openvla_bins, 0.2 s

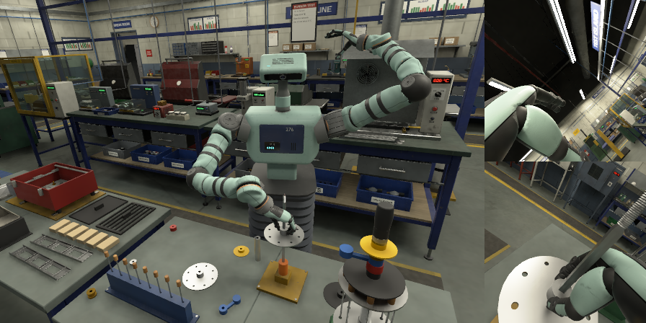R 142 230 928, 17 78 60, 89 14 -44, 20, tips 13 22 104, 20 53 105, 5 55 105. L 400 -507 1211, -67 28 69, 41 91 3, 81, tips 13 10 103, 18 -89 104, 3 -90 105. Base. Camera 812, -4 -92 -39

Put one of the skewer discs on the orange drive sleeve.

130 161 142 128 128 128 16 128 128 128 128 128 128 128 128 128 128 128 128 128 128 128 255 128 128 128 128 128 128 128 128 128 128 128 128
